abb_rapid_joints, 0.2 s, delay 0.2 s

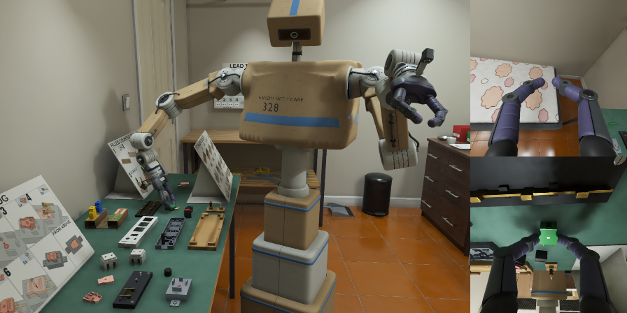R joints 28 71 -68 71 -59 18 -116, 188 -479 18, -14 40 -91, -94 -33 0, 25, tips 0 -22 145, 0 20 146. L joints 43 21 1 117 27 -99 92, 544 446 493, 86 27 -44, 40 -89 22, 11, tips 0 14 146, 0 -14 146. Torso joints 603. Base. Camera 1310 463 587, -85 -47 -24, -49 87 0
T_ROB_R: MoveAbsJ [27.8,70.9,-67.9,71.3,-59.0,17.9,-116.2], vmax, fine, tool0;
T_ROB_R: g_MoveTo 25.3;
T_ROB_R: Set_thumb [0.0,-21.6,145.3];
T_ROB_R: Set_index [0.0,20.3,145.8];
T_ROB_L: MoveAbsJ [43.3,20.8,0.6,116.9,26.8,-98.7,92.0], vmax, fine, tool0;
T_ROB_L: g_MoveTo 11.0;
T_ROB_L: Set_thumb [0.0,13.7,145.7];
T_ROB_L: Set_index [0.0,-13.9,146.2];
Set_torso [603.4];
Set_base [0.0,0.0,0.0];

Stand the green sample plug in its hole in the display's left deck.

T_ROB_R: MoveAbsJ [28.5,78.0,-64.6,86.0,-58.2,7.8,-107.6], vmax, fine, tool0;
T_ROB_R: g_MoveTo 9.7;
T_ROB_R: Set_thumb [0.0,-0.6,136.3];
T_ROB_R: Set_index [0.0,-9.7,131.9];
T_ROB_L: MoveAbsJ [43.3,20.7,0.7,116.8,26.8,-98.7,92.0], vmax, fine, tool0;
T_ROB_L: g_MoveTo 11.1;
T_ROB_L: Set_thumb [0.0,13.2,145.5];
T_ROB_L: Set_index [0.0,-14.0,146.1];
